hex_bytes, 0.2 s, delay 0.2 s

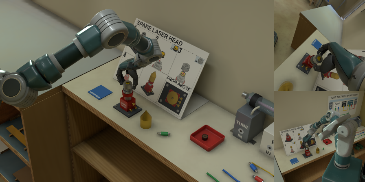R -24 1089 1527, 1 100 1, -77 0 64, 44, tips 15 17 124, 24 76 125, 6 76 125, -10 40 66, -21 39 60. Base. Camera 1222, 1 59 81, 100 -1 0

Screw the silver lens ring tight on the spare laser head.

8048067F97F17FC2D18AF800800800800800800800800800800800800800800800800800800
